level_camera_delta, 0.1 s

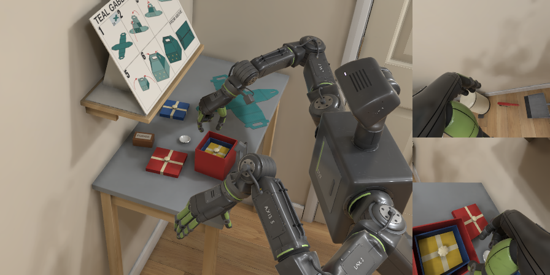R 64 1100 1340, -3 100 0, -97 -3 -26, 25, tips 15 19 124, 15 74 125, 7 43 74, -10 40 66, -21 40 60. L 41 972 817, 0 100 0, 100 0 10, 96, tips 15 12 123, 21 -106 124, 4 -106 125, -13 -107 122, -28 -104 102. Base. Camera 2086, 3 65 76, 100 -5 0

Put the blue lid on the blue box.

R478513544500509499501t500500500i500500500m500500500r500500500l500500499 L500500500
